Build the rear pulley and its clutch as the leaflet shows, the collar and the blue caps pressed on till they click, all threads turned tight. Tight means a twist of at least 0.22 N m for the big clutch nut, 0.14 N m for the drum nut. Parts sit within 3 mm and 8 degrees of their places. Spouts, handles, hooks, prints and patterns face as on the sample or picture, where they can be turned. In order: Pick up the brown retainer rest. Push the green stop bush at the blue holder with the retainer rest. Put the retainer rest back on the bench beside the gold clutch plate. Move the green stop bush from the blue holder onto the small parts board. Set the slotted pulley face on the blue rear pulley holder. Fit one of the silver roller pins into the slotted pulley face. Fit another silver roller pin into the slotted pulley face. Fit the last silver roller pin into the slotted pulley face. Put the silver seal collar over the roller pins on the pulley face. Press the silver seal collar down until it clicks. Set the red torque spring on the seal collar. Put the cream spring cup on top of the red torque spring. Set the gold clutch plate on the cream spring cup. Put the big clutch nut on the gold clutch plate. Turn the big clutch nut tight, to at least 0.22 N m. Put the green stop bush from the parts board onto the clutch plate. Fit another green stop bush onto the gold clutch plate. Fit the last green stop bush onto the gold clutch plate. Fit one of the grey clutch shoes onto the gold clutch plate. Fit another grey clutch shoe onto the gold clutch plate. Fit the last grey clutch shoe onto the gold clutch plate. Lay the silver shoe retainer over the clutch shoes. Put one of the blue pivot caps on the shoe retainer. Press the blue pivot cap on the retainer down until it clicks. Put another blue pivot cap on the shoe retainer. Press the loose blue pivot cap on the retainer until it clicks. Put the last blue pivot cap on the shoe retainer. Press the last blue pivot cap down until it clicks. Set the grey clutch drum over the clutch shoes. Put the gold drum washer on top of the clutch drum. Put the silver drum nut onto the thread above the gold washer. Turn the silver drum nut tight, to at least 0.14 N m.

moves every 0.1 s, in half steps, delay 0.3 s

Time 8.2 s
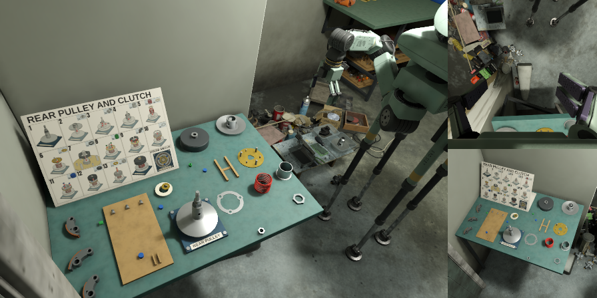C546 R617679515500600500540500408120e687647566

hold
R500494500
R500480500e500482500
R500466500e500466500
R500460500e500458500
R500468500e500464502
R500482500e502480502
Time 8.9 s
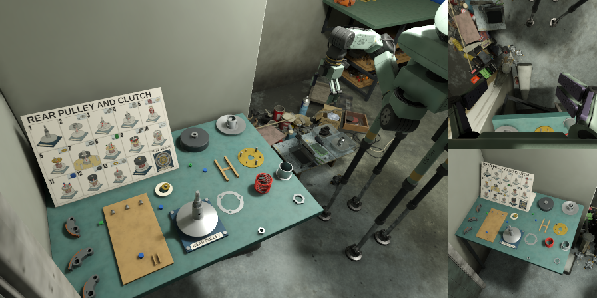C546 R617675515500600500540500408120e687642565

hold
hold
hold
hold
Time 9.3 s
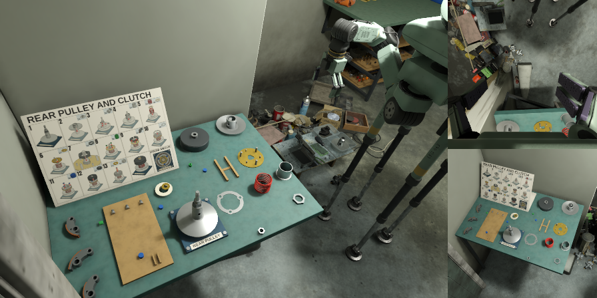C546 R617670515500600500540500408120e687638566

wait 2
B500502499
B501503497
B501505496
B502507495
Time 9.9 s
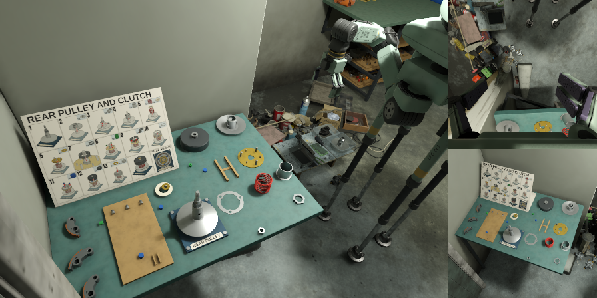C546 R617670515500600500540500408120e687638565

B502509494
B502510493
B503511492
B504513490
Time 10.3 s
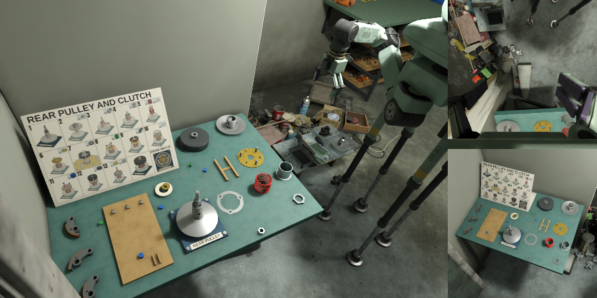C546 R618670514500600500538500408120e688638563

B504514489
B504516488
B504518487
B504519486
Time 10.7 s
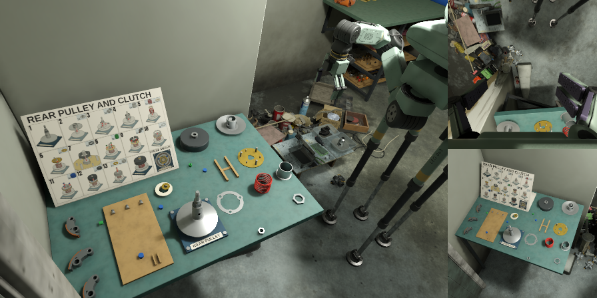C546 R619670512500600500535500406120e691638559

B505520485
B506522484
B506524483
B506525482
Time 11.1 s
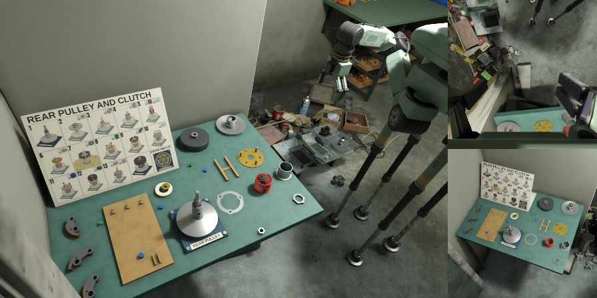C546 R621670509500600500531500405120e695638553

B507526480
B507527479
B507529479
B508531478
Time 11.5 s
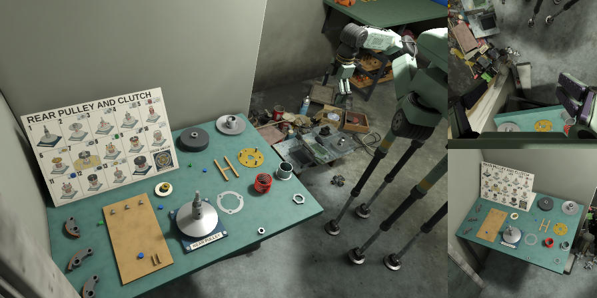C546 R623670504500600500526500403120e699638544

B509532477
B509532476
B509533475
B509534474
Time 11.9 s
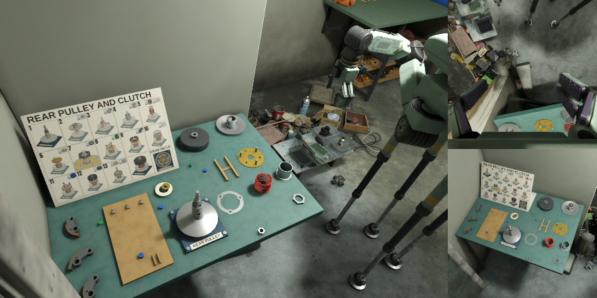C546 R625670499500600500519500402120e704638533

B509536474
B509536473
B510537472
B510539471
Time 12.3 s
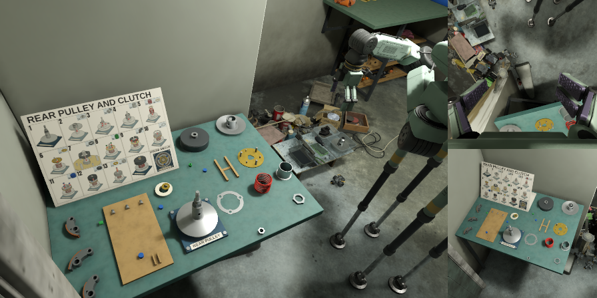C546 R627670492500600500512500401120e709638520

B510540471
B511540470
B511541470
B511542469
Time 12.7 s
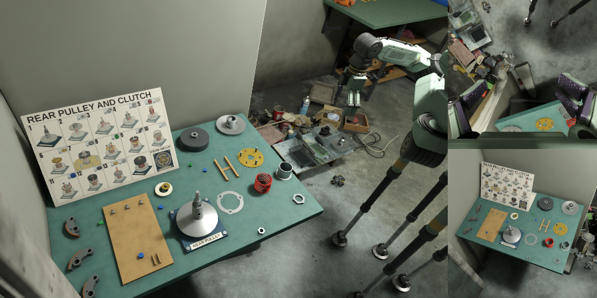C546 R629670485500600500503500400120e713638505

B511543468
B512542469
B512543468
B512544467
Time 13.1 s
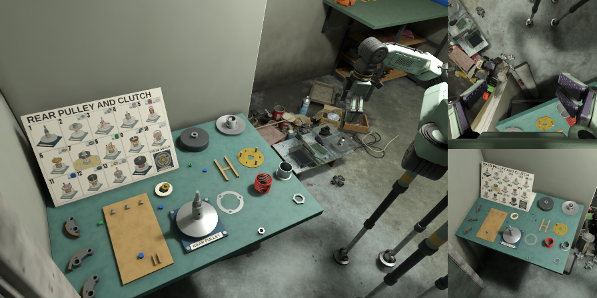C546 R631670476500600500493500400120e715638489

B512544467
B512545467
B512545467
B512545467
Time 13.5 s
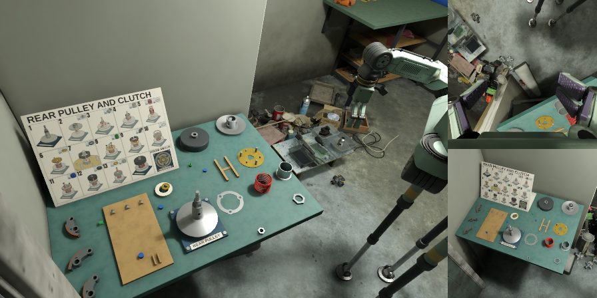C546 R631670468500600500483500401120e716638472

B512545466
B512545466
B512545466
B512545467
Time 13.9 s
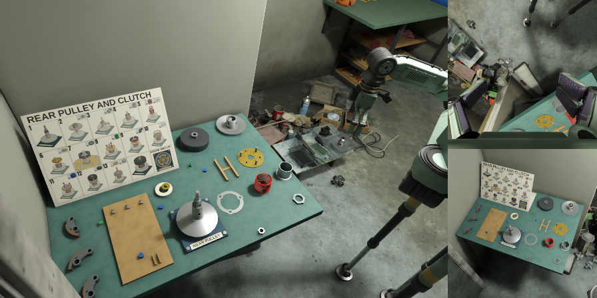C546 R630670458500600500473500404120e716638454

B513546466
B513547466
B512546466
B512545467
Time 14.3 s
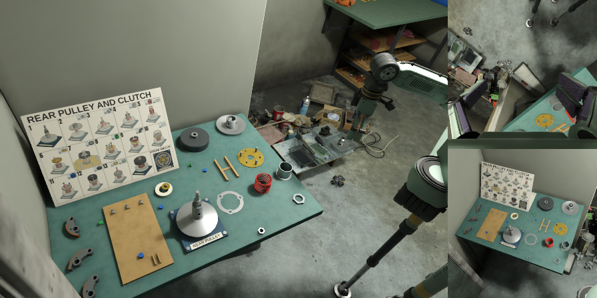C546 R629670450500600500463500407120e713638436

B513545466
B512544467
B512544467
B512544467
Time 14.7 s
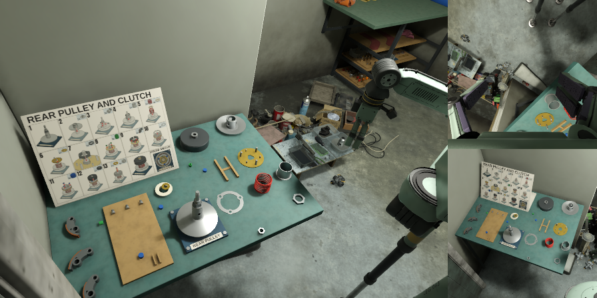C546 R626670441500600500453500411120e709638418

B511543468
B511543468
B512543468
B512542469
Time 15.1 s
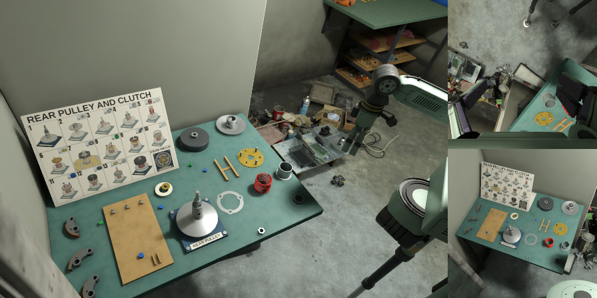C546 R622670432500600500444500417120e703638402

B511541470
B510541470
B510540470
B511540470
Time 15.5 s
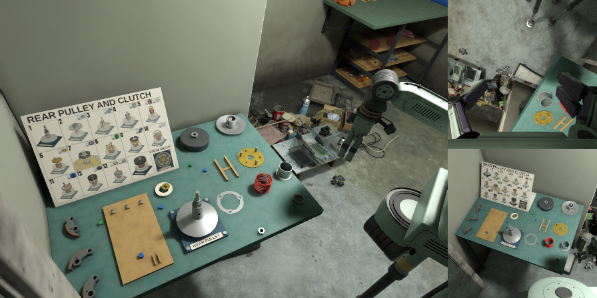C546 R619670425500600500437500422120e695638386

B511539471
B510537472
B509536473
B509535475
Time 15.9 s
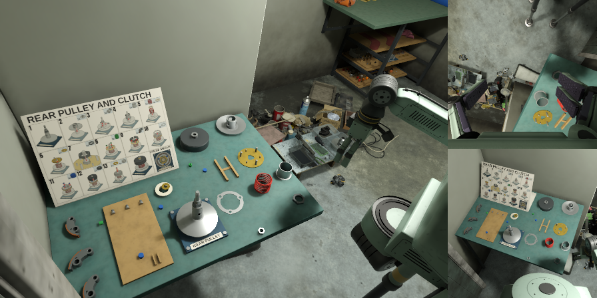C546 R614670418500600500430500428120e687638373

B509534475
B509533476
B508531477
B508530477
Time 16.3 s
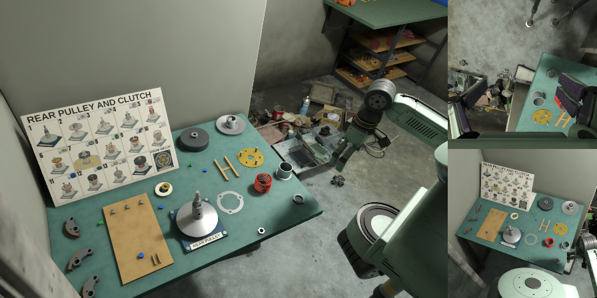C546 R610670413500600500425500434120e679638362

B508530478
B507529479
B507527480
B506525481
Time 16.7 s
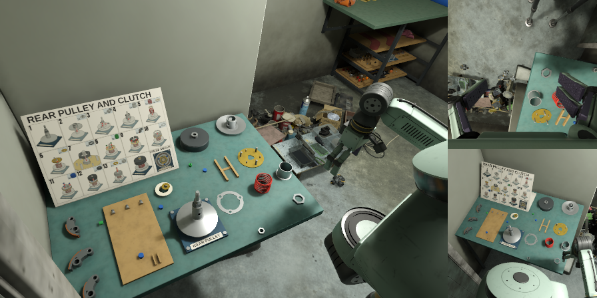C546 R606670408500600500420500440120e671638352

B506524482
B506523483
B506521484
B505520485
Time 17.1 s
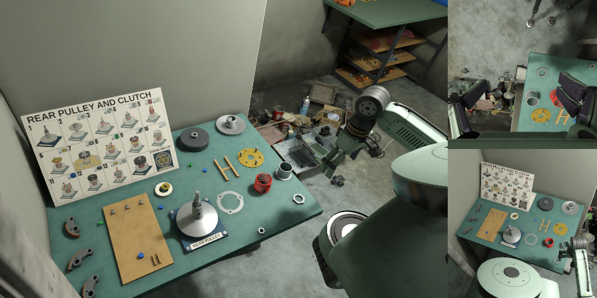C546 R603670405500600500417500445120e664638345

B504518487
B504517488
B504515489
B504514489
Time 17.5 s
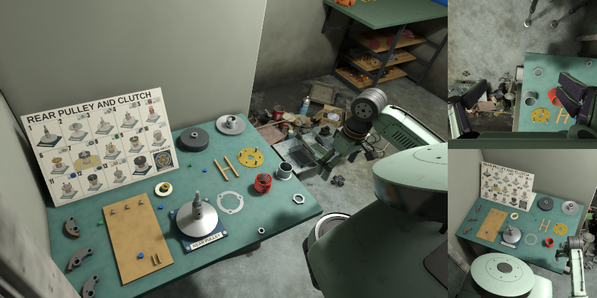C546 R599670402500600500414500449120e658638339

B503512491
B502511492
B502509493
B502507495
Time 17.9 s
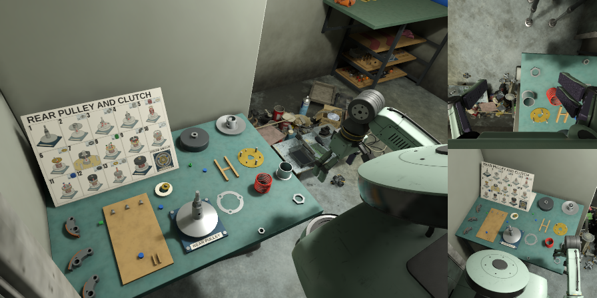C546 R597670400500600500413500451120e654638336

B501506496
B501505497
B501503498
hold
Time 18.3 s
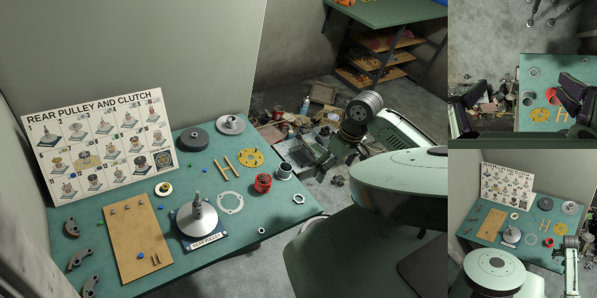C546 R596670399500600500412500453120e652638334

hold
hold
hold
hold
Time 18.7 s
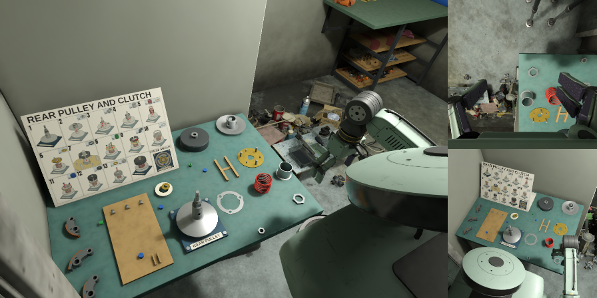C546 R596670399500600500412500453120e651638334

R499500502
R498500512506500502500
R498500529514502502500e500502500
R497498549522504503500
R495494570530504503500e501502504
R496486589541504504500e501504502
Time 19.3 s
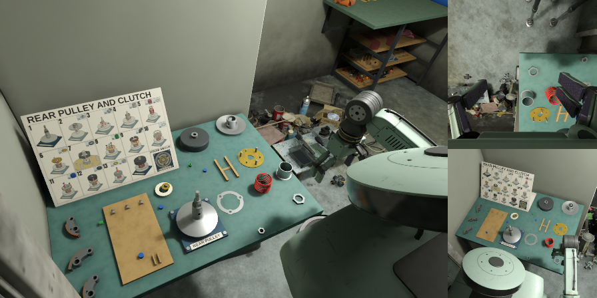C546 R595670401499600503412501453120e651638334

R497474606551504505500e501506502
R495460618557500505500e503510503
R495442626563498505500e503510505
R494420630572494503500e505514506
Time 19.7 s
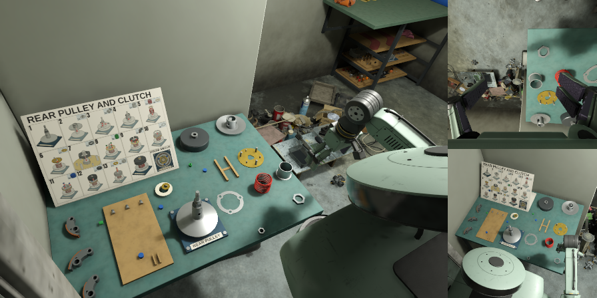C546 R595668418497596528410510458120e651639335

R490400620575490500500e505514506
R486382609578486499500e505516506
R478368592581480496500e505518506
R470360570580476491500e505518506
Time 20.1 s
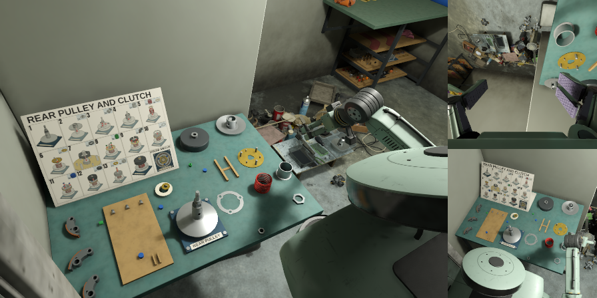C546 R593654445494572569411527464120e652640338

R459360544579472489500e505518506
R450366518576470486500e504520507
R443380495569468479500e505522510
R439402479563468478500e505522510
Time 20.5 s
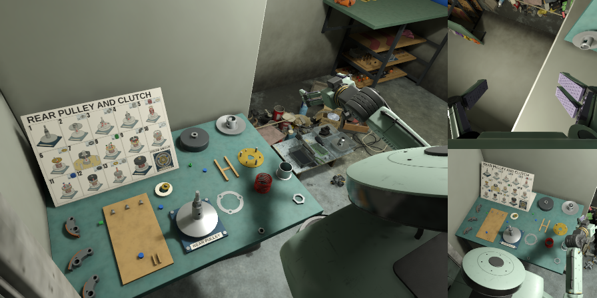C546 R588625463483524595418549472120e652643339

R437420466558468476500e503518509
R436440457550468473500e503518511
R441460455543472476500e503518511
R450476458536476478500
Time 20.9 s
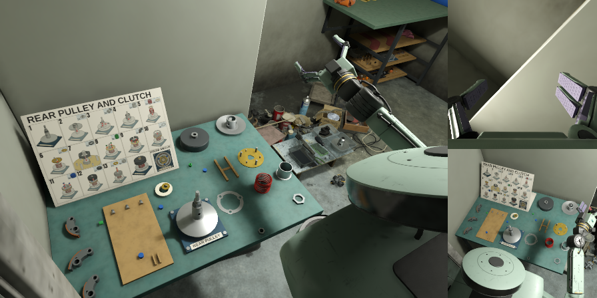C546 R575601462460482590432572484120e653645341

R457490462527478479500
R466496469522482484500
R475500478514488488500
R487500488509494492500
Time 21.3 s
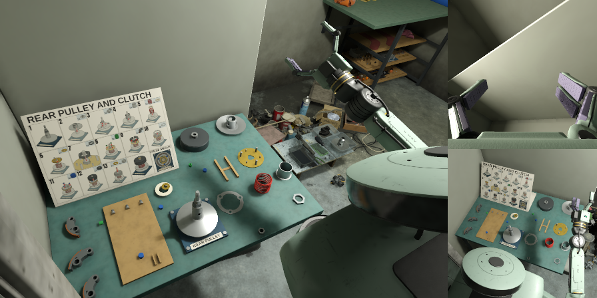C546 R563594452439468572449586496120e653647342

hold
R500500500500498500500
hold
hold
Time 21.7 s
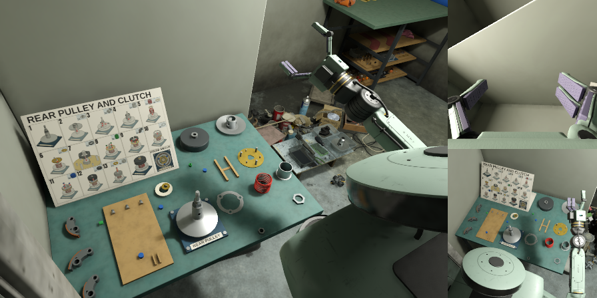C546 R558594448431466564457590501120e653648343

hold
R494500498502498499500
R476498490504494495500
R451498481507486490500
R425500466513478485500
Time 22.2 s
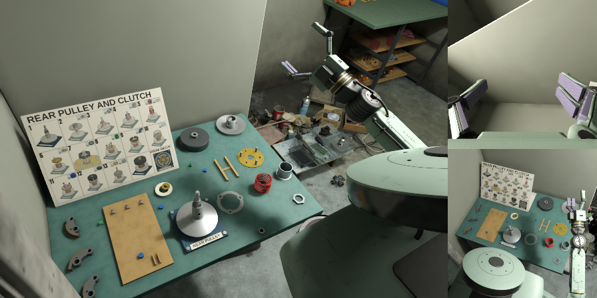C546 R558594448431466564457590501120e653648344

R402506451519468481500e486500552
R384512435524462476500
R371520416528454471500
R364532398529448467500e466482571
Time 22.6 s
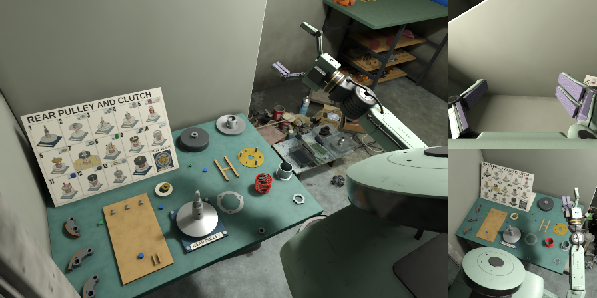C546 R545593442420469551465594503120e651646351

R367548380533444462500e454482580
R375566368538438457500e447480584
R390582360541436454500e436478585
R411598360544434451500e428478585
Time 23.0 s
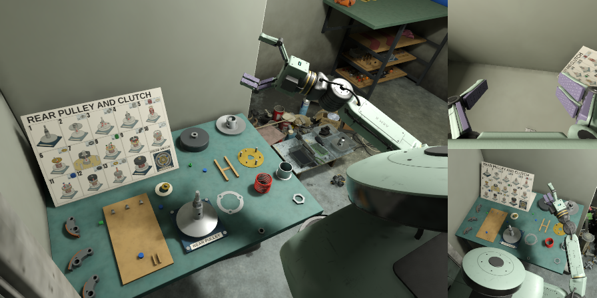C546 R517599422403482514484598514120e643643366

R439604371546436451500e422476578
R462610384547438450500e413474574
R480610402549440448500e406474567
R497600428551446451500e405474557
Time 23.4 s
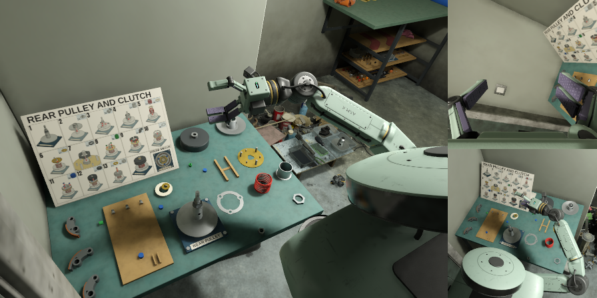C546 R495618392408520467505590543120e628638385

R510594449555450452500e399474551
R515578471551456455500e404476540
R516562488551460457500e405474531
R515544500549466463500e411478523
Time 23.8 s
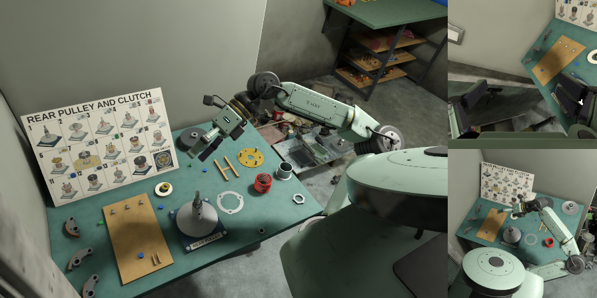C546 R491642373444566450508564576120e608633398

R512528508545472470500e419482517
R509516513542478473500e428484511
R506506514536482478500e438484506
R504502514531486482500e449488503
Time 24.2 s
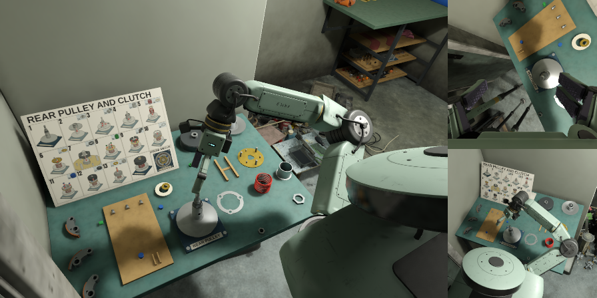C546 R495654371480593471497530596120e588629403

R501498511524490489500e462490501
R500498506515494492500e473494500
R501498504508498494500
hold
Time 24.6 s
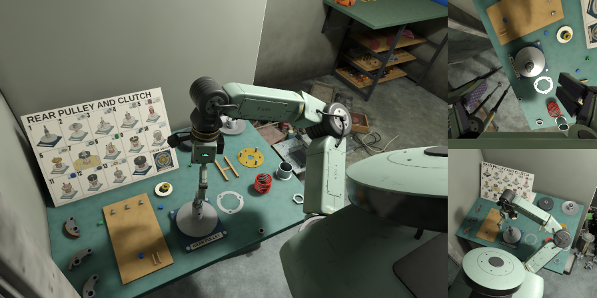C546 R496655374497600494488505599120e577627404

hold
hold
R500508500
R501520498
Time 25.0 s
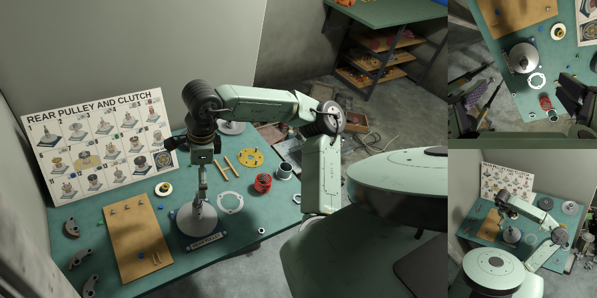C546 R496655375500600500486500599120e575626404

R502536501
R502550501
R500558500
R498556499
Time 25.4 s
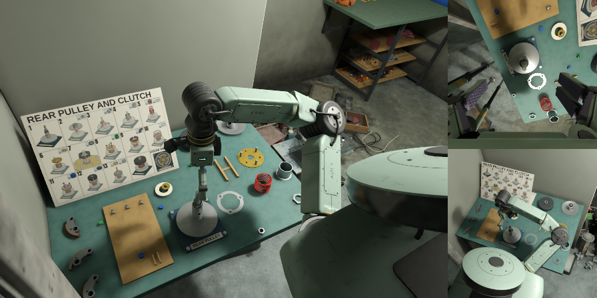C546 R496658375500600500486500599120e576628405

R501540498
R502526499
R500512500
hold
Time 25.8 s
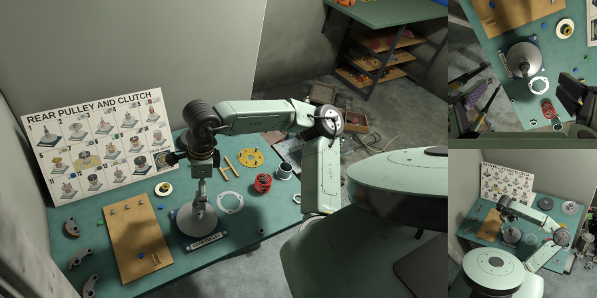C546 R496670375500600500486500599120e577632407

hold
hold
hold
hold
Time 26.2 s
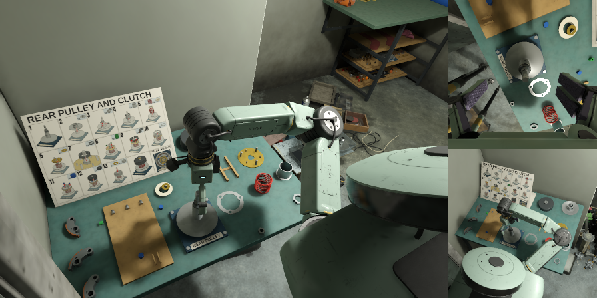C546 R496672375500600500486500599120e577633408

hold
R502490501
R501482502501504498500
R505478506502516494500
R506478506501528490500
R510486509500538487500
R512496514499546483500
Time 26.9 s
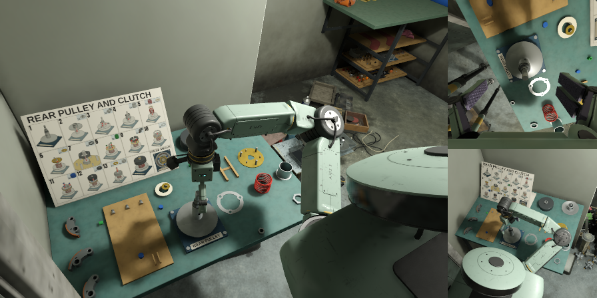C546 R496670375501600500489500599120e577630406

R514502515497548482500e494488494
R512502514495548482500e489512507
R512502514493548483500e492508506
R513500512493548483500e503494497
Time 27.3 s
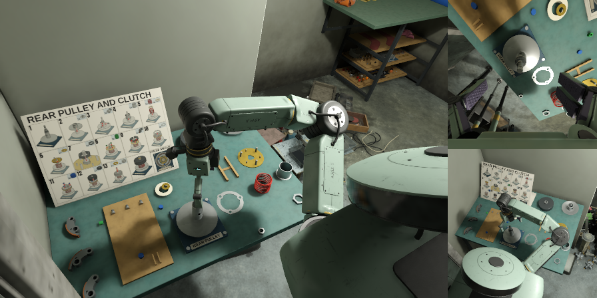C546 R499667378512599498520500598120e576625403

R511500512492548485500
R511500512490548486500e508508502
R511500512487548488500e510526514
R512502514485550487500e516520509
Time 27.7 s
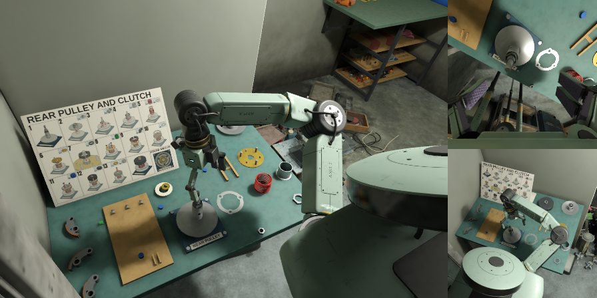C546 R502668380522597486555500584120e576625403

R510506514485548489500
R511510512484548491500
R511520512484548491500
R510532514483550493500
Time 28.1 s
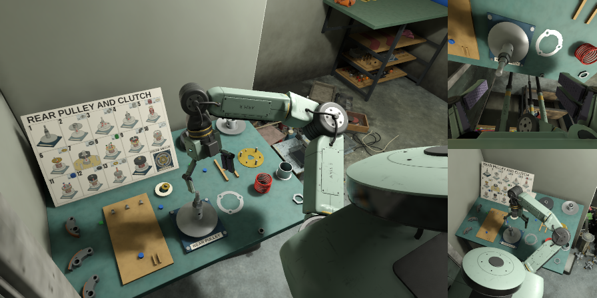C546 R504668383522592467582501557120e580629405

R510544514483550495500
R509550513484546499500
R509556513483548501500
R508558515481550500500
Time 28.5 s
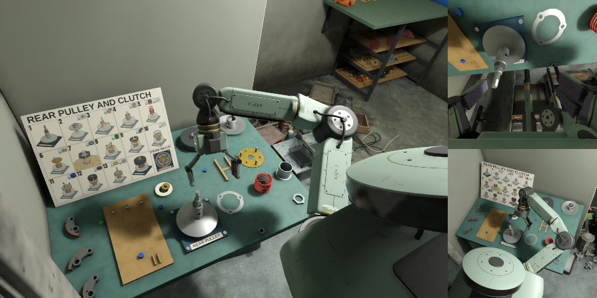C546 R506674386511585449598500522120e590632405

R510556516480548502500
R508556515482548505500
R508556515484548505500
R508556515486548506500
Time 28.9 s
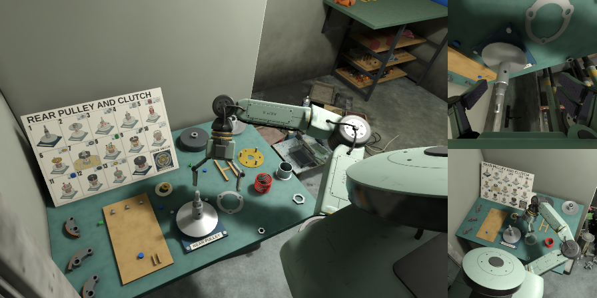C546 R508686389490577437599500485120e603641403

R508554515487546509500
R509550513487544509500
R505536510491532508500
R504522507494520505500
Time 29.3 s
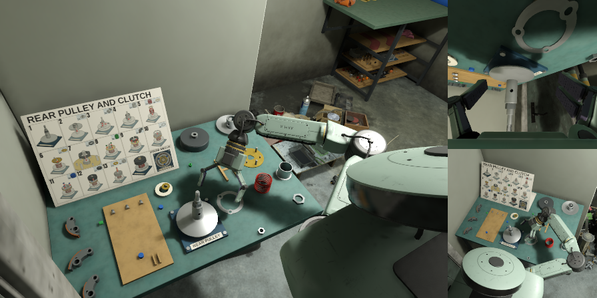C546 R510699392463568437586500450120e619651397

R503512505
R500504500500502500500
hold
R500498500
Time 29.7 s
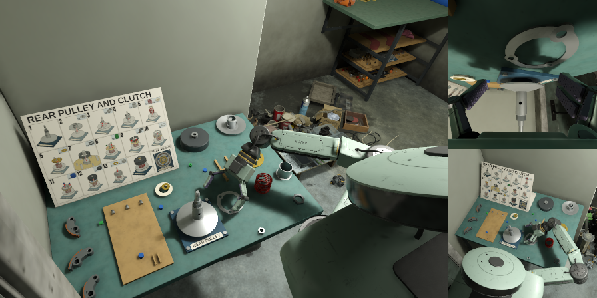C546 R511706394447562442574500432120e625656393

hold
hold
hold
hold
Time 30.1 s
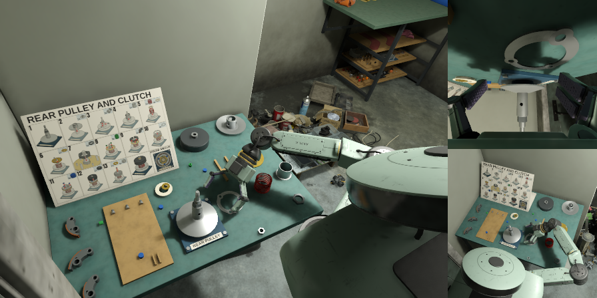C546 R511706394447562442574501432120e626656393

hold
R499494498500496500500
R495486494500490500500
R490484491500478500500
R486484485500464500500
R481488480500454500500
R478492476500448500500
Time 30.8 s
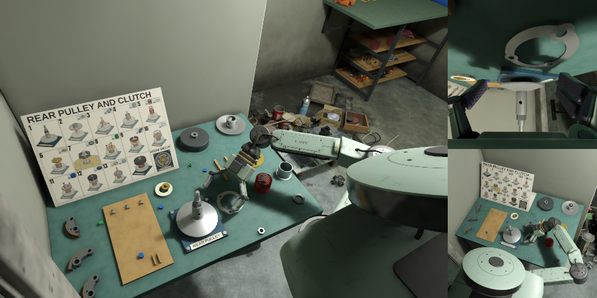C546 R510704394450562439577501437120e622655396

R477494474500446500500
R477494474500446500500
R478494476500448500500
R478494476500448500500
